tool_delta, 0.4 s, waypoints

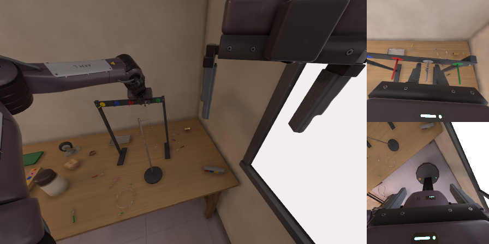R 94 97 147, 0 100 0, 97 0 -26, 110. L -218 332 627, -10 78 62, 99 -1 17, 33. Base. Camera 1582, 0 60 80, 100 0 0

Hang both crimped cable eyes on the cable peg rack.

R500500500500500500500 L493500459500500500500 B500500500
